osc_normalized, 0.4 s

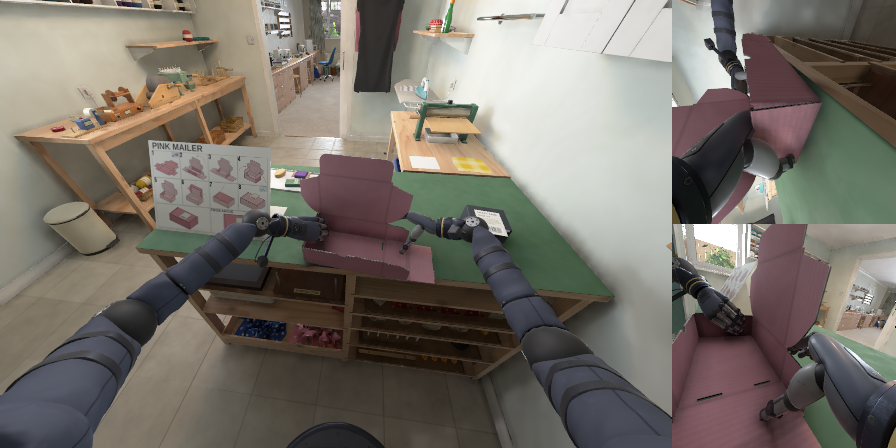R 649 -163 40, -1 66 -75, 73 52 44, 96, tips 18 -10 124, 21 102 125, 4 105 125, -13 105 121, -28 103 103. L 661 90 27, 72 -16 -67, 21 98 0, 14, tips 15 -33 123, 21 -61 124, 4 -64 125, -12 -63 122, -27 -65 109. Base. Head 2 42. Camera 127 4 550, 75 2 -67, 3 -100 0

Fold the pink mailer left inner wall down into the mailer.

[0.000, 0.000, 0.000, 0.000, 0.000, 0.000, -0.99, -0.013, 0.004, -0.005, 0.000, 0.000, 0.000, 0.000, 0.000, 0.000, 0.000, 0.000, 0.000, 0.000, 0.000, 0.000, -0.003, 0.003, -0.019, 0.000, 0.000, 0.000, 1.00, 0.004, -0.006, 0.004, -0.002, 0.007, -0.003, 0.000, 0.008, -0.002, 0.000, 0.037, 0.000, -0.003, 0.031, 0.000, 0.000, 0.000, 0.000, 0.000, 0.000]
